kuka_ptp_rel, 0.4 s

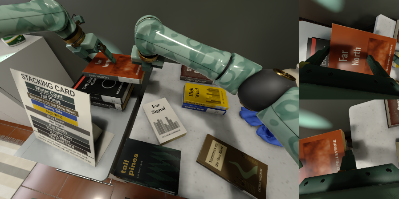R joints 97 -2 -76 74 83 -103 104, 642 85 867, 48 12 -87, 3 -99 -12, 0. L joints 124 55 -110 91 121 -69 48, 646 285 882, 33 -28 -90, -12 -96 25, 110. Torso joints 169. Base. Head 9 52. Camera 222 12 1193, 61 9 -78, 15 -99 0

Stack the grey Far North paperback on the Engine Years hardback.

R: PTP_REL {A1 -1.01, A2 -9.94, A3 -4.98, A4 -5.73, A5 -3.51, A6 1.96, A7 7.03}
L: PTP_REL {A1 -1.35, A2 10.15, A3 -1.41, A4 2.42, A5 0.88, A6 0.09, A7 -10.29}
L: GRIP(109.9)
